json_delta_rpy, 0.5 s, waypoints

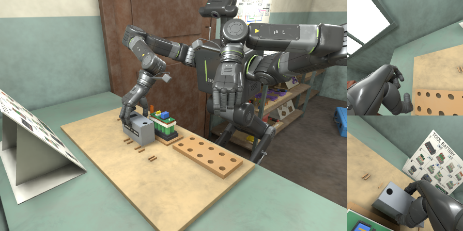R 559 -31 92, -1 0 -100, 100 -4 -1, 52, tips 15 12 124, 23 79 125, 6 79 125, -10 41 57, -21 41 53. L 484 285 209, 0 0 -100, -86 -50 1, 21, tips 16 -22 106, 17 -72 107, 6 -44 74, -10 -40 66, -21 -39 60. Base. Camera 952 608 468, -61 -67 -43, -74 68 -1

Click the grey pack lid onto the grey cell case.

{"right": {"position": {"x": 12.7, "y": -11.2, "z": 23.3}, "rotation": {"roll": 0.0, "pitch": -0.4, "yaw": 17.7}, "grip": 0.39, "thumb": {"thumb_x": 2.0, "thumb_y": 32.9, "thumb_z": -7.7}, "index": {"index_x": -0.8, "index_y": -17.2, "index_z": -2.9}, "middle": {"middle_x": -0.6, "middle_y": -16.1, "middle_z": -4.1}, "ring": {"ring_x": -0.6, "ring_y": 1.6, "ring_z": -1.7}, "little": {"little_x": 0.2, "little_y": 0.5, "little_z": -1.0}}, "left": {"position": {"x": -0.3, "y": -0.2, "z": 0.4}, "grip": 0.22, "thumb": {"thumb_x": 0.0, "thumb_y": 0.1, "thumb_z": 0.0}, "index": {"index_x": -0.2, "index_y": 0.0, "index_z": -0.1}, "middle": {"middle_x": 0.0, "middle_y": 0.0, "middle_z": 0.1}, "ring": {"ring_x": 0.0, "ring_y": -0.1, "ring_z": -0.2}, "little": {"little_x": 0.6, "little_y": 0.0, "little_z": -0.6}}, "base": {"forward": -0.1, "left": 0.0, "turn_left": 0.0}}
